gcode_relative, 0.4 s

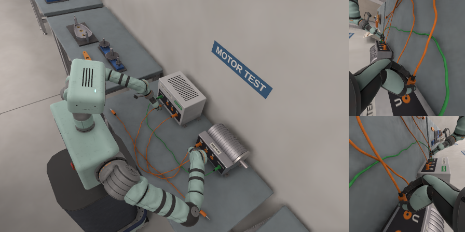R 504 -173 73, 52 -13 -85, 2 99 -13, 12, tips 11 24 104, 18 48 105, 4 49 105. L 497 245 74, 51 14 -85, -6 99 13, 12, tips 12 -24 104, 18 -49 105, 4 -49 105. Base. Camera -57 -539 1208, 42 46 -78, 83 -55 12

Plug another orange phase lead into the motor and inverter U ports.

T1 G91 G1 X4.1 Y0.2 Z-5.3 A-0.4 B0.2 C1.6 S0.0
T1 M100 (thumb) 0.5 -4.8 2.1
T1 M100 (index) 0.1 3.4 1.0
T1 M100 (middle) -0.1 1.3 0.2
T2 G91 G1 X3.7 Y-0.1 Z-6.0 A0.3 B-0.2 C-2.0 S0.0
T2 M100 (thumb) -0.3 5.1 2.1
T2 M100 (index) 0.7 -3.5 2.0
T2 M100 (middle) 0.0 -0.9 0.9
